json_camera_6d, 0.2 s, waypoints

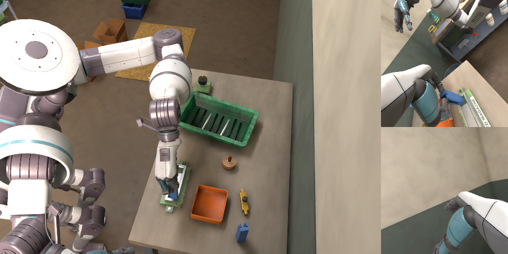R -119 329 755, 83 20 52, 40 44 -80, 119, tips 21 -14 152, 30 130 154, 6 130 155. L -53 183 1142, 26 61 75, 12 -79 60, 6, tips 26 -41 134, 27 -79 135, 9 -56 79. Base. Camera 1122, 0 -63 -78
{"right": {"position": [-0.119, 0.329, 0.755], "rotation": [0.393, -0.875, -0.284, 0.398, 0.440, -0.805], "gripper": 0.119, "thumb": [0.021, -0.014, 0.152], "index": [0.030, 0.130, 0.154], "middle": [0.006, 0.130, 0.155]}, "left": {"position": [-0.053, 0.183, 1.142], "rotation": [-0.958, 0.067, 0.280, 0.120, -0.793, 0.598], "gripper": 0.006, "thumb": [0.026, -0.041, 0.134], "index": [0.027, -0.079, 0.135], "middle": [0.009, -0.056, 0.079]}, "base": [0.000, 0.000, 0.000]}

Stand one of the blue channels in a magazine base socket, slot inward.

{"right": {"position": [-0.119, 0.329, 0.755], "rotation": [0.393, -0.874, -0.284, 0.398, 0.440, -0.805], "gripper": 0.119, "thumb": [0.021, -0.014, 0.152], "index": [0.030, 0.130, 0.154], "middle": [0.006, 0.130, 0.155]}, "left": {"position": [-0.054, 0.192, 1.153], "rotation": [-0.959, 0.065, 0.276, 0.117, -0.795, 0.595], "gripper": 0.000, "thumb": [0.029, -0.064, 0.121], "index": [0.030, -0.058, 0.124], "middle": [0.009, -0.056, 0.079]}, "base": [0.000, 0.000, 0.000]}
